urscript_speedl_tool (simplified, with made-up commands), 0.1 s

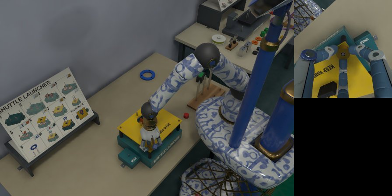R 14 1120 811, 1 100 0, -96 1 28, 23, tips 0 -20 147, 17 11 146, -16 9 146. Base. Camera 2022, 0 70 71, 100 0 0

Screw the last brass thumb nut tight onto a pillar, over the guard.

speedl(in_tool([0.009, 0.003, -0.001, -0.02, -0.02, 2.09]), a=5)
rq_move(241)
set_thumb([0.000, 0.000, 0.000])
set_index([0.000, 0.000, 0.000])
set_middle([0.000, 0.000, 0.000])
set_base([0.000, 0.000, 0.00])
